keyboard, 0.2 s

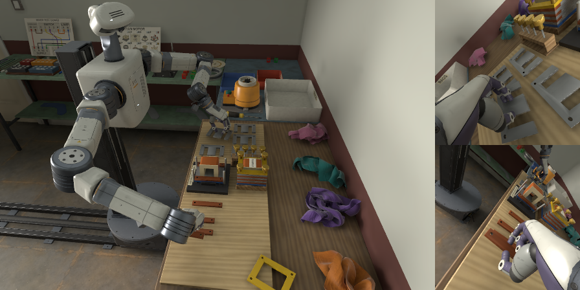R -107 742 498, 0 100 -1, 11 1 99, 5, tips 20 34 106, 18 64 107, 6 45 63, -11 43 56, -22 42 51. L -1 747 1089, 3 100 0, -97 3 24, 22, tips 13 -29 123, 23 -64 124, 6 -69 125, -10 -42 56, -22 -41 51. Base. Camera 807, -1 61 79, 100 2 0

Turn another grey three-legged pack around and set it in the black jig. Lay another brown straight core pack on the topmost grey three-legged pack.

R> a14 r20 w6 x5 L> d16 w2 e8 x15
